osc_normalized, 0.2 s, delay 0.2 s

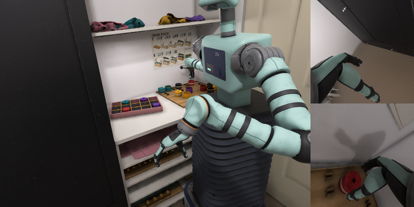R -141 -803 71, 0 0 -100, -62 -78 0, 70, tips 13 -2 105, 18 80 106, 4 81 106. L 416 309 163, 0 0 -100, -100 0 0, 81, tips 13 10 103, 18 -89 104, 3 -90 105. Base. Camera 554 799 590, -18 -90 -40, -97 24 -9

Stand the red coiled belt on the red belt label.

[0.000, -0.002, -0.056, 0.000, 0.000, 0.000, -0.74, 0.000, 0.000, 0.000, 0.000, 0.000, 0.000, 0.000, 0.000, 0.000, 0.000, 0.000, 0.000, 0.000, 0.000, 0.000, -1.00, 0.000, 0.000, 0.000, 0.000, 0.000, 0.000, 0.000, 0.000, 0.000, 0.000, 0.000, 0.000]
